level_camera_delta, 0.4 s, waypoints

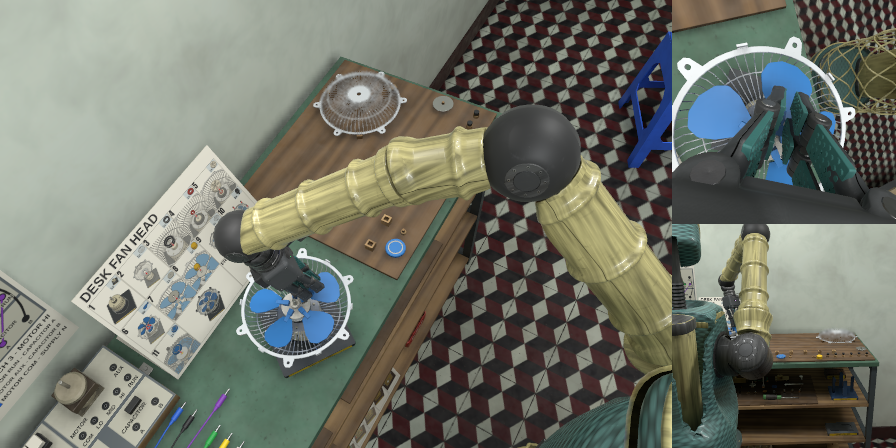R -163 1012 474, 36 93 2, 42 -14 -90, 9. Base. Camera 1201, -9 85 52, 99 11 0

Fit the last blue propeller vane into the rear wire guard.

R497509501501499500492 B500500500
